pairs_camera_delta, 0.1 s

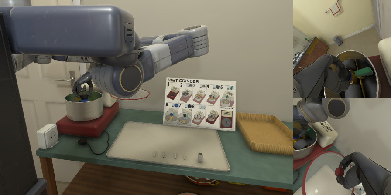R -87 -64 1005, -1 95 32, -8 -32 94, 24, tips 14 27 124, 23 66 125, 6 66 124, -10 43 56, -22 42 51. L -351 -15 1072, -1 95 32, 94 -9 32, 42, tips 15 -18 124, 24 -75 125, 6 -75 125, -10 -40 66, -21 -39 59. Base. Camera 542, 1 -95 -32

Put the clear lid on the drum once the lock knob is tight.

R: position x=+0 y=+0 z=+0 grip=-15 thumb thumb_x=+4 thumb_y=+28 thumb_z=-10 index index_x=-2 index_y=-16 index_z=-5 middle middle_x=+0 middle_y=-13 middle_z=-5 ring ring_x=+0 ring_y=+0 ring_z=+0 little little_x=+1 little_y=-1 little_z=+1 | L: position x=+0 y=+1 z=+0 rotation rx=+0.2 ry=+1.1 rz=+0.0 grip=-7 thumb thumb_x=-1 thumb_y=-3 thumb_z=+0 index index_x=+0 index_y=+5 index_z=+0 middle middle_x=+0 middle_y=+5 middle_z=+0 ring ring_x=+0 ring_y=+0 ring_z=+0 little little_x=+0 little_y=+0 little_z=+0 | base forward=+0 left=+0 turn_left=+0.0
